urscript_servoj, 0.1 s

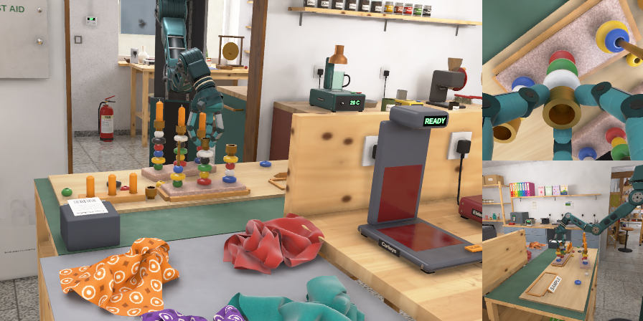R joints -19 42 74 24 -84 147, 592 227 176, -1 0 -100, -54 -84 1, 28, tips 0 -23 152, 19 11 152, -20 11 153. Torso joints 775. Base. Camera 2102 446 525, -96 -7 -26, -9 99 6
servoj([-0.3386, 0.7383, 1.3000, 0.4102, -1.4711, 2.5618])
rq_move(206)
set_thumb([0.000, -0.023, 0.152])
set_index([0.019, 0.011, 0.152])
set_middle([-0.020, 0.011, 0.153])
set_torso([0.775])
set_base([0.000, 0.000, 0.0000])

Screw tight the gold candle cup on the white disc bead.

servoj([-0.3828, 0.6978, 1.3827, 0.1788, -1.4014, 2.8959])
rq_move(229)
set_thumb([0.000, -0.024, 0.152])
set_index([0.020, 0.011, 0.152])
set_middle([-0.021, 0.011, 0.153])
set_base([0.000, 0.000, 0.0003])
